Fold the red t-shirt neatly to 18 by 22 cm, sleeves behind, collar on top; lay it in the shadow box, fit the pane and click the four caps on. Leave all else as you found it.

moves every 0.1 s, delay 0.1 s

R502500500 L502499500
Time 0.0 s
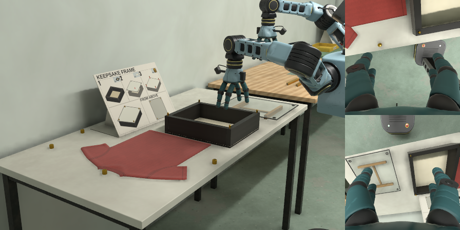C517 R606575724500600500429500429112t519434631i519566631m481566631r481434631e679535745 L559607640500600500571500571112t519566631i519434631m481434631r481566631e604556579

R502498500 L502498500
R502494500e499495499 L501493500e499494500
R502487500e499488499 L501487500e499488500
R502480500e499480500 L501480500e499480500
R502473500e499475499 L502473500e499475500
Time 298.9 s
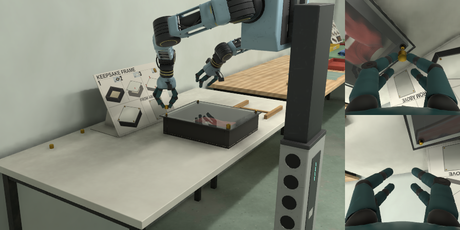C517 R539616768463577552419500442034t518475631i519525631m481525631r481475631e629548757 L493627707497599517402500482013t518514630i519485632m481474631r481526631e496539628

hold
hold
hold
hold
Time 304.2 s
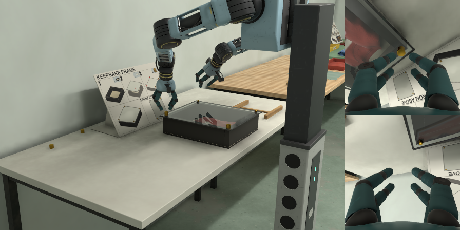C517 R539616767463577552419500442034t518475631i519525631m481525631r481475631e630548757 L491629706497598517402500482024t519520631i519480631m481474631r481526631e496541628

L488502497
L493504497
L497503498500501500500
hold
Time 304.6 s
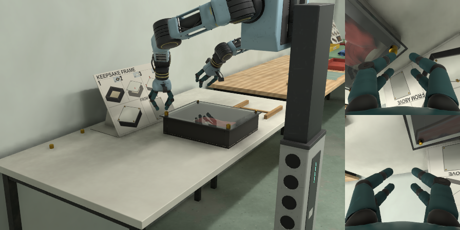C517 R539616767463577552419500442034t518475631i519525631m481525631r481475631e630548757 L488630706497599517402500482024t519520631i519480631m481474631r481526631e497541628

hold
hold
L501499498
hold
hold
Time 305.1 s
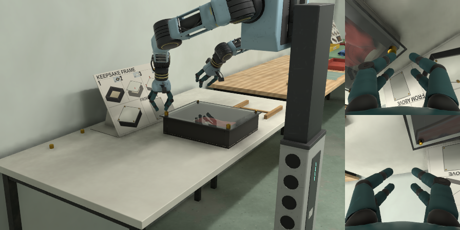C517 R539616767463577552419500442034t518475631i519525631m481525631r481475631e630548757 L487630705497599517402500482024t519520631i519480631m481474631r481526631e497541628

hold
L500502499
L500505499
L501508499
L501509498
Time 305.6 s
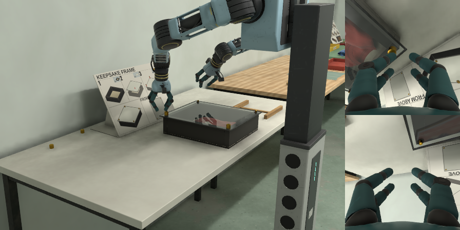C517 R539616767463577552419500442034t518475631i519525631m481525631r481475631e629548757 L487631706497599517402500483023t519520631i519481631m481474631r481526631e497542628

Li500499500
Li500496501
L499506499i500494503
hold
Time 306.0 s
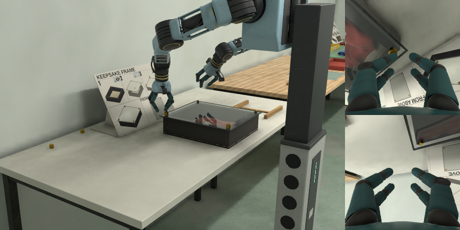C517 R540616767462577552419500442034t518475631i519525631m481525631r481475631e629548757 L488631706498599516402501482021t519520631i519483629m481474631r481526631e498542629

Li500495503
L500506498i500496503
hold
Li500497503
Li500496503
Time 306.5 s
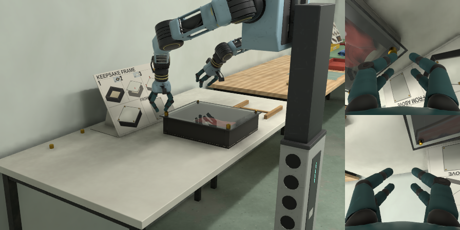C517 R540616767462577552419500442034t518475631i519525631m481525631r481475631e629548757 L488631706498599516402501482020t519520631i519483630m481474631r481526631e498543629

L499507498
Li500494503
Li500493503
Li500492503
Li500492503
Li500491503
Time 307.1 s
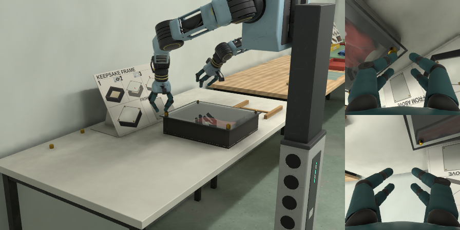C517 R539616767462577552419500442034t518475631i519525631m481525631r481475631e629548757 L488631705498599516402501482021t519520631i519482630m481474631r481526631e498543629

hold
L500500499500500500500
L500497499501500501500i500493503
L501494499502499502500i500494503
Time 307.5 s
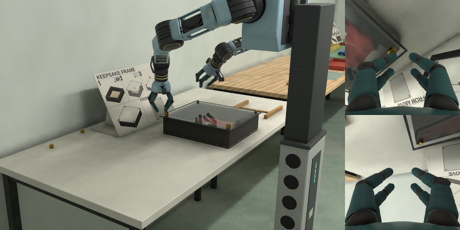C517 R539616767463577552419500442034t518475631i519525631m481525631r481475631e629548757 L487631705498599516402501482023t519520631i519481630m481474631r481526631e498543629

L506493499
L512493499
L516496500i500501500
L517500501i500503499
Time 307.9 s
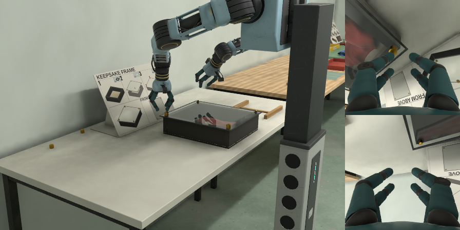C517 R539616767463577552419500442034t518475631i519525631m481525631r481475631e630548757 L489630706496598518402500482028t519520631i519476633m481474631r481526631e496541627

L513502501i500504498
R500500499
hold
hold
